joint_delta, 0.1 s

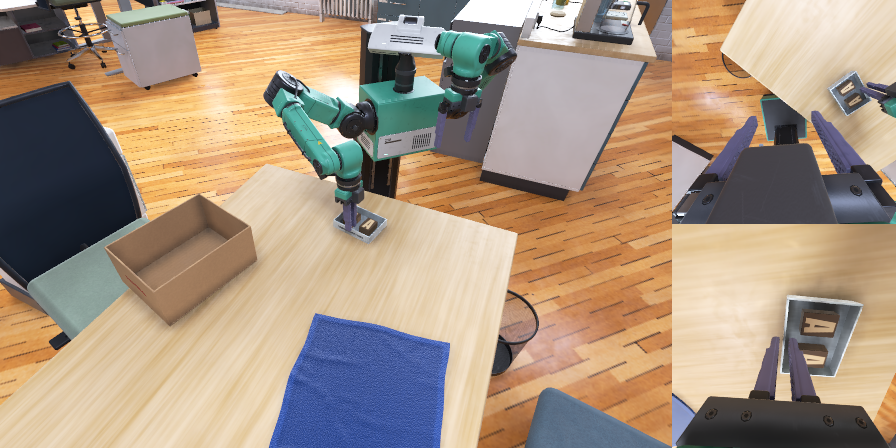R joints 2 124 -10 112 -58 67 159, 369 -304 782, 6 4 -100, -56 83 0, 13. L joints 147 6 -102 71 145 -104 67, 390 -26 1019, 0 0 -100, 0 -100 0, 80. Torso joints 530. Camera 1165 -629 1551, -70 25 -67, 33 94 0

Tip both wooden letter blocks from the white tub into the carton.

R478494498503486475505500
